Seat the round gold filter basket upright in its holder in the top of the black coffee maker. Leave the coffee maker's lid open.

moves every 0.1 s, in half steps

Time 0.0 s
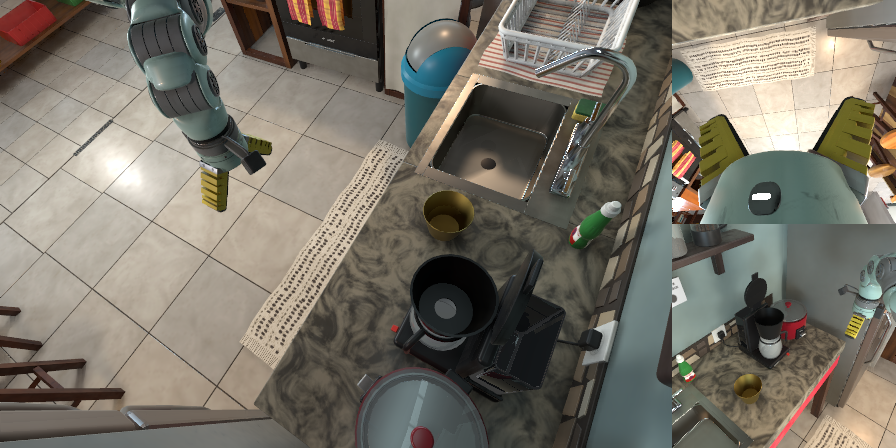C560 R444609340500600501447500415087e438560379

R500500500500500500460
R518496502498500498460e512490505
R544490506497498494460e527476515
R569484511495496489500e532470519
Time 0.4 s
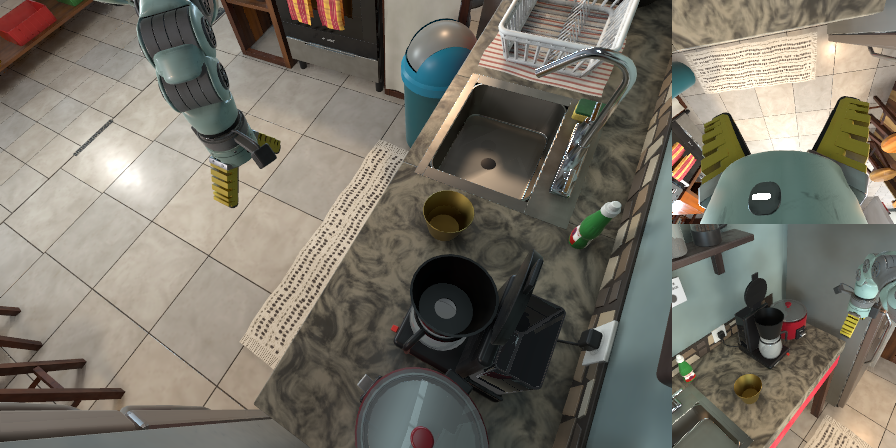C560 R448608340502600499448501415083e440557380

R587480515491496485460e528476521
R597476514490498483460e524482521
R599476518492496483463e524486519
R599476518492496483500e525488515
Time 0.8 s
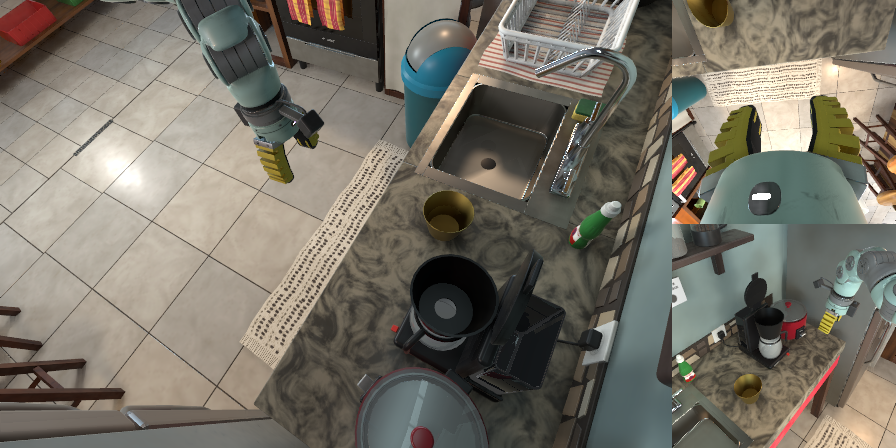C560 R471603344514599493451501413049e446553385

R599474516492496481500e521496508
R599474518492496483500e521498506
R596474520492496483500
R599470518490496481500e526494505
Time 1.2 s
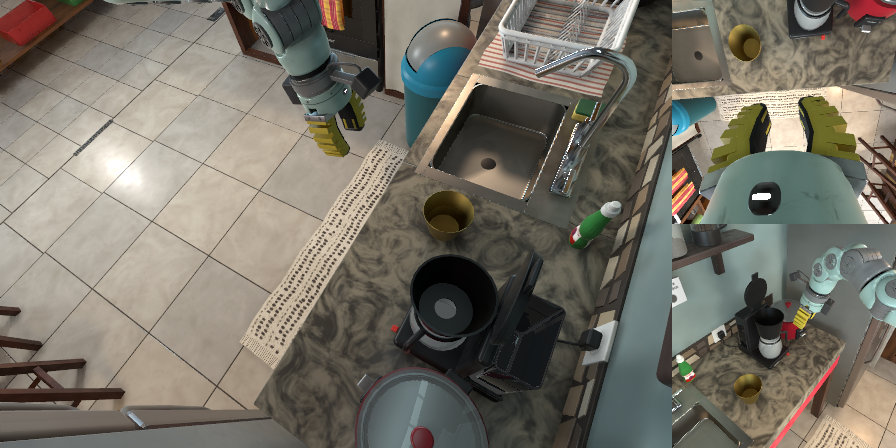C560 R492597348527596487453501412034e452552386

R597470518490496481500e526500501
R596470520492496481500
R594470522492496481500
R594470522490496481500
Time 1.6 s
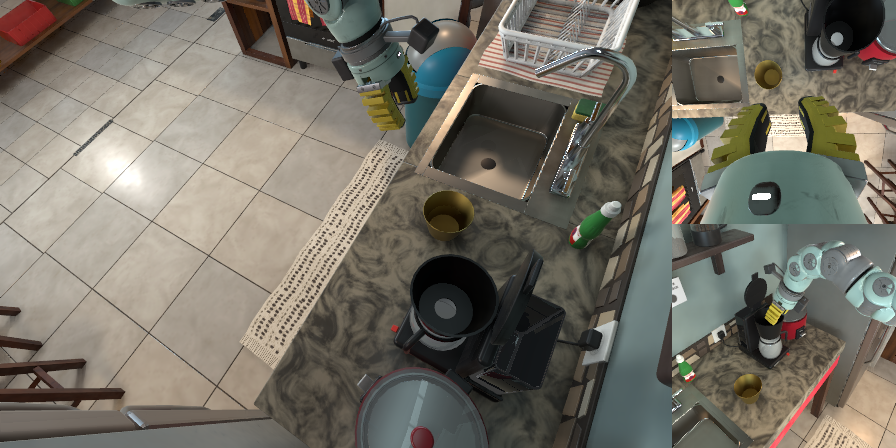C560 R513591353539590482456501410034e459550386

R594468520490496481500
R594466520490496481500
R592466522492496481500
R582470521492496481500
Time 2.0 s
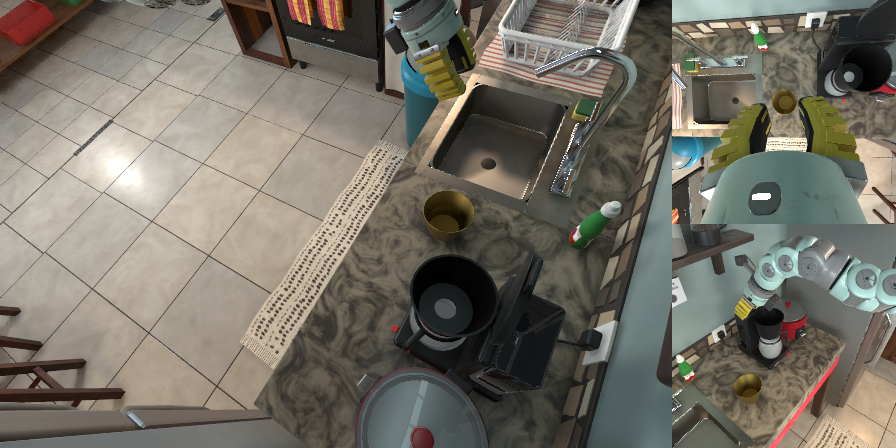C560 R533584358551583477459500409034e467547383

R569474517494496483500
R547482511
R520492504498498496500
hold
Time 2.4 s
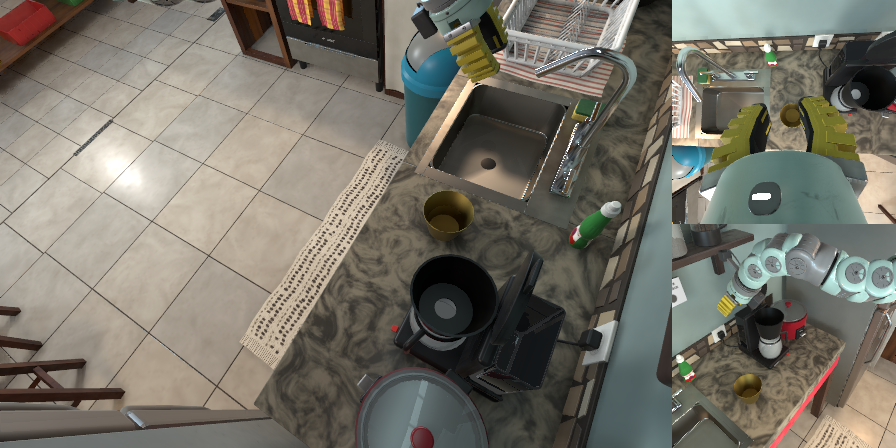C560 R541580360556579475460500408034e472545381

hold
hold
hold
R500502498
R500504498
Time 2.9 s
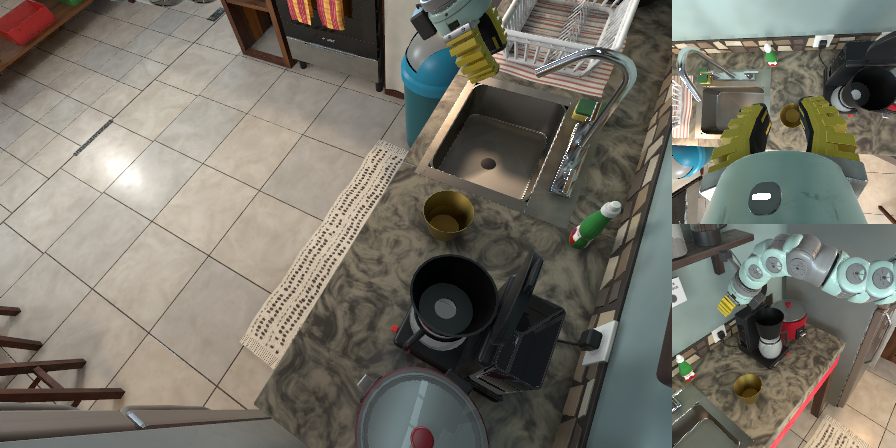C560 R541581360556579476461500408034e472545381

R500510500e500510500
R500518500e500518500
R500526500
R500528500e498526500
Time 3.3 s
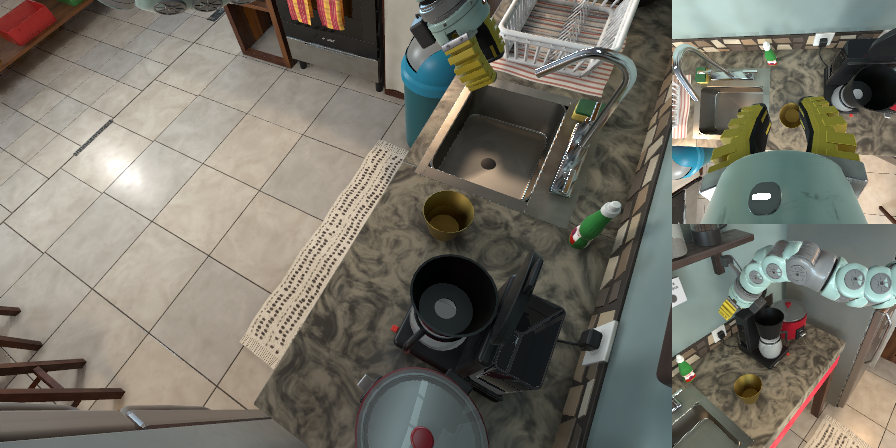C560 R541584360556579475460500408034e472548380

R500536500e498536500
R498546500e500546500
R500546500e500548500
R500550502e500548500
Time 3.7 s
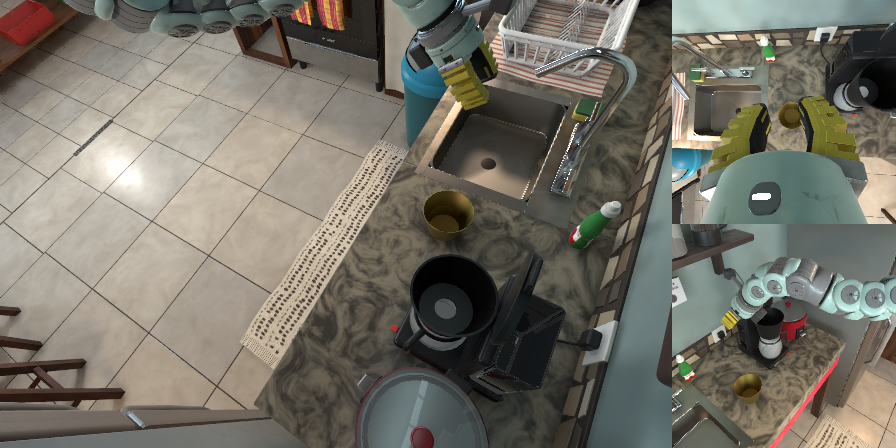C560 R541594360556579475460500408034e472557381

R500550500e500548498
R500548500e500548498
R500546500e500548500
R500544502e500546500
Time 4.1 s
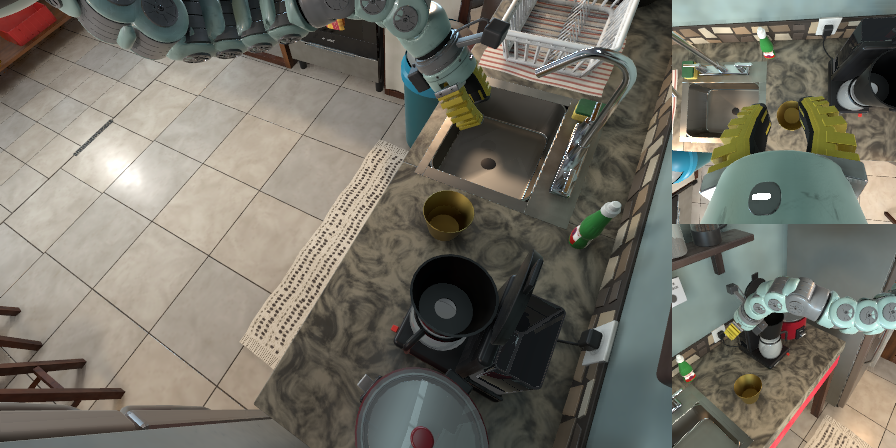C560 R541603360556579475460500408034e471568380

R500546500e500546500
R500546500e500546500
R500546500e500546500
R500544500e500546500
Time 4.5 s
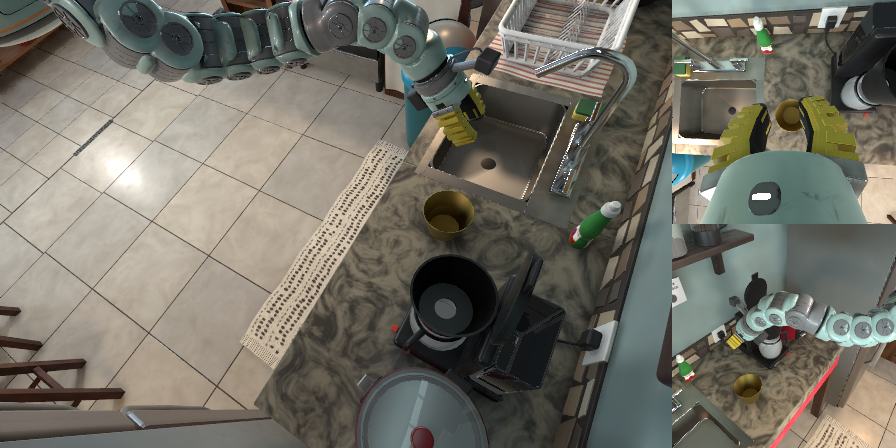C560 R541613360556579475460500408034e471577380

R500546500e500546500
R500542500e500544500
R500544500e500544500
R500546498e502544498
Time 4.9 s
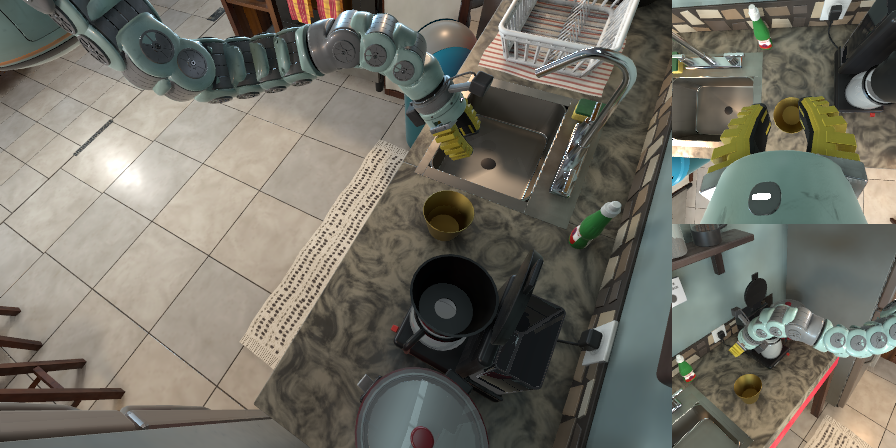C560 R541624360556579475460500408034e471587381

R500544500e500546500
R500544500e500546500
R500546502e500546500
R500548498e502546498
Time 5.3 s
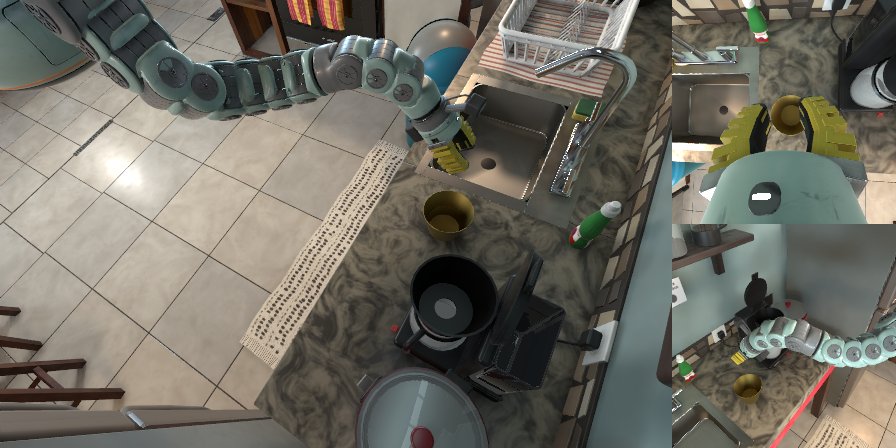C560 R541634360556579475460500408034e471597380

R502546502e500548500
R500546500e500548500
R500546500e498546500
R500546498e500544498
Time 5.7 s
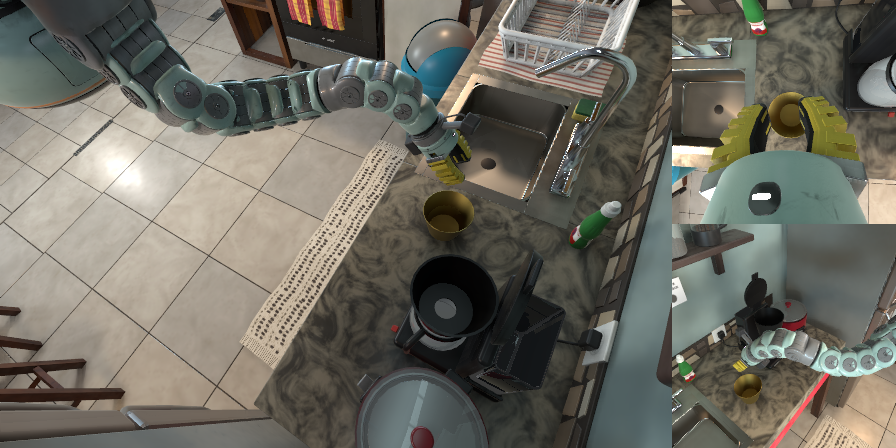C560 R541644360556579475460500408034e471607380

R500544500e500546500
R500546502e500546500
R500548502e500548500
R500546500e500548500
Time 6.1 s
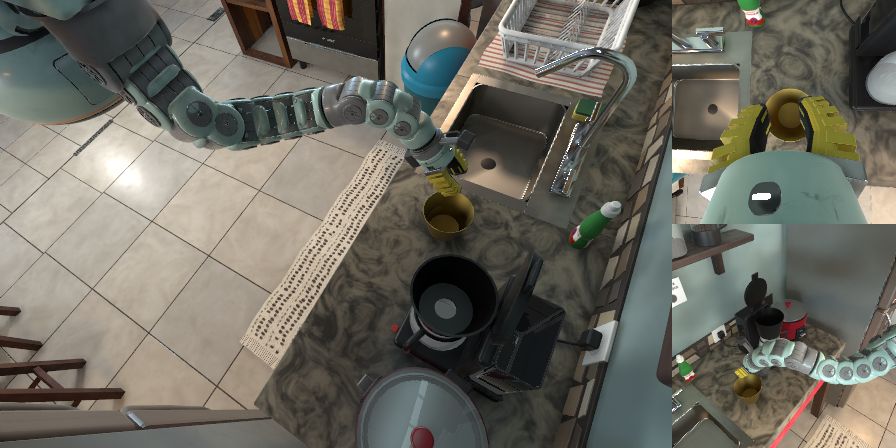C560 R541654360556579475460500408034e471617380

R500544500e500546500
R500544500e500546500
R500544500e500546500
R500548500e500548500
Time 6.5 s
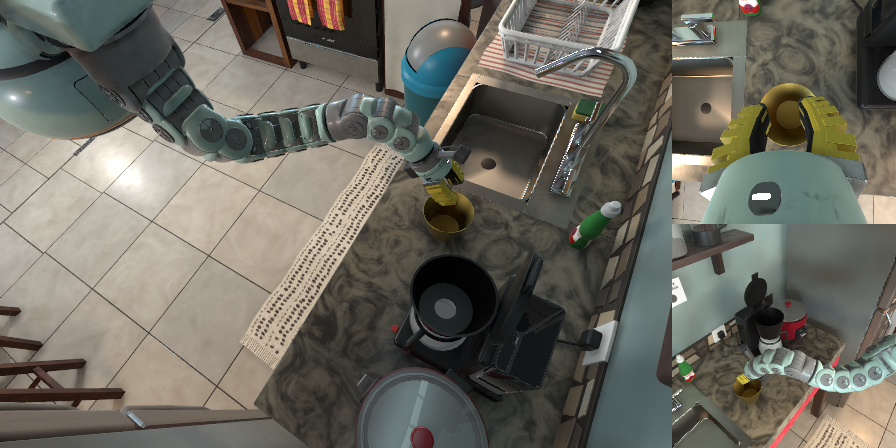C560 R541663360556579476460500408034e471627381

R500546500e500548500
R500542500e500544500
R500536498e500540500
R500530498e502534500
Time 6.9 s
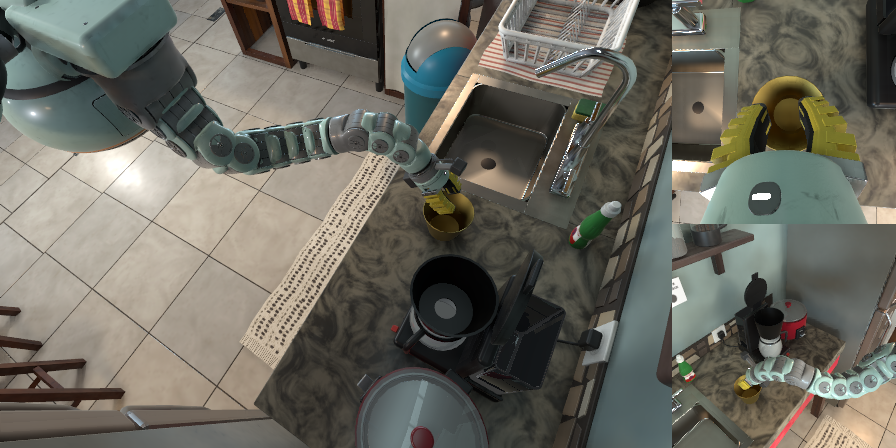C560 R541673360556579475460500408034e472637381

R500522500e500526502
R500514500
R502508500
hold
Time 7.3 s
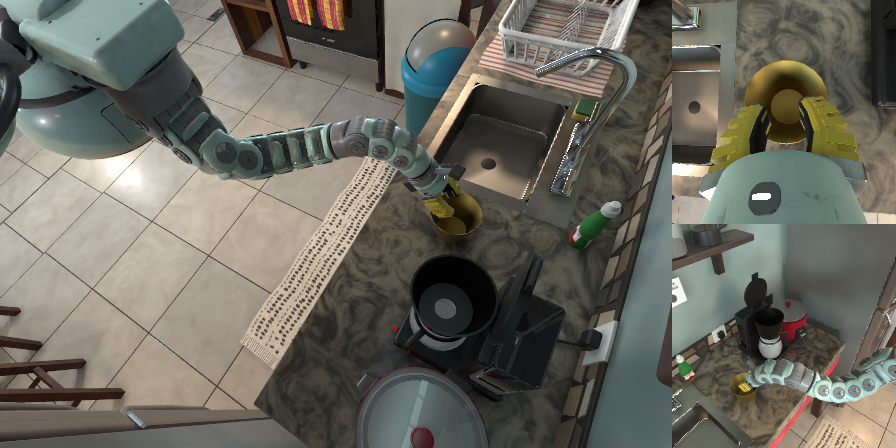C560 R541676360556579475460500408034e472640381

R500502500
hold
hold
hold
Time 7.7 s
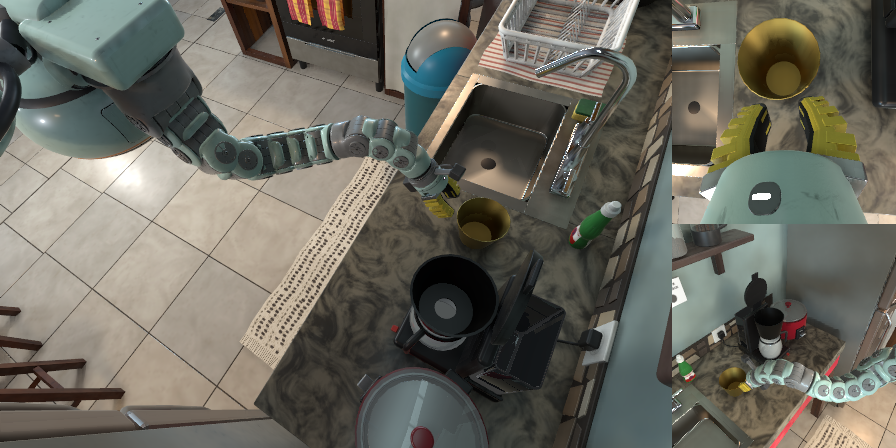C560 R541676360556579475460500408034e472640381

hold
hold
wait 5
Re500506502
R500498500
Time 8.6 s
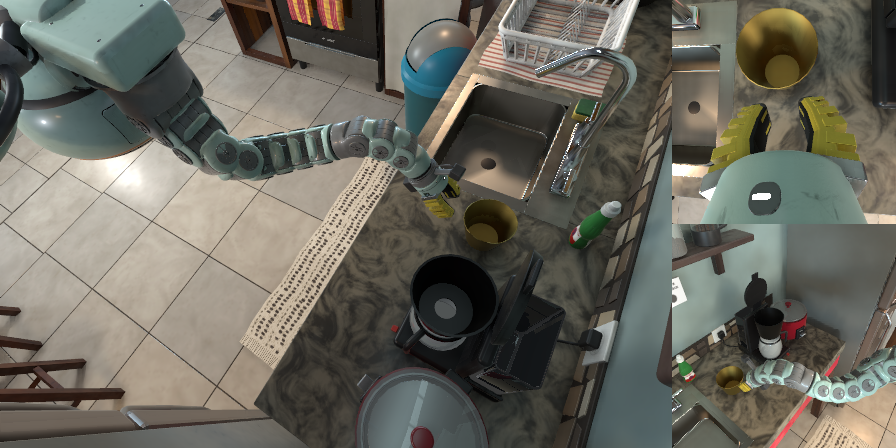C560 R541676360556579476461500408034e472640381

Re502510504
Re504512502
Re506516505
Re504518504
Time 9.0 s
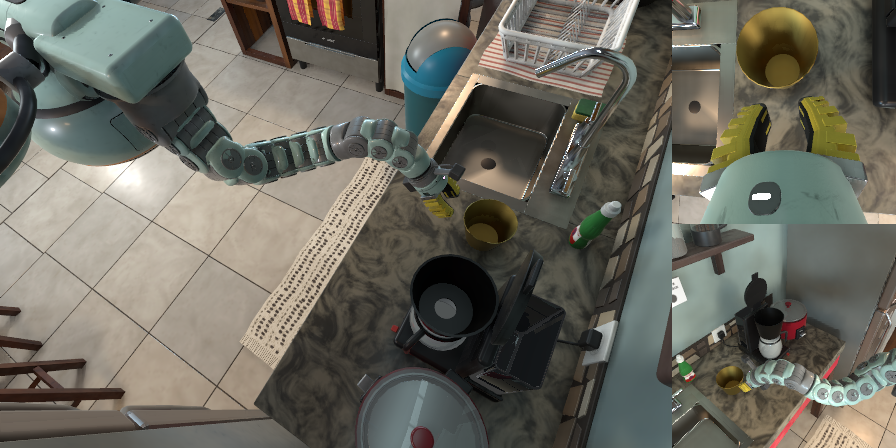C560 R541676360556579476461500408034e472643382

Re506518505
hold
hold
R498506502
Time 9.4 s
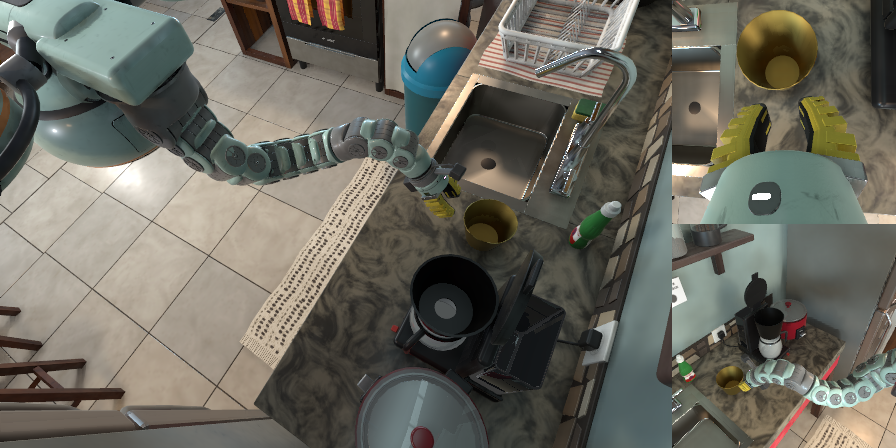C560 R541676360556579476461500408034e473645381

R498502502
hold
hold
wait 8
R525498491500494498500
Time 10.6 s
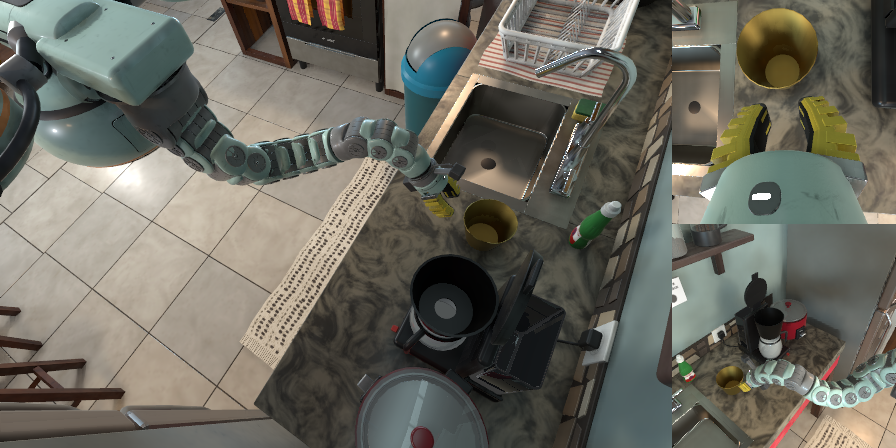C560 R541676360556579475460500408034e473645382

R552496479498488496500
R572492467499486494500
R578490468499484494500e552470427
R570492467499484494500e551464433
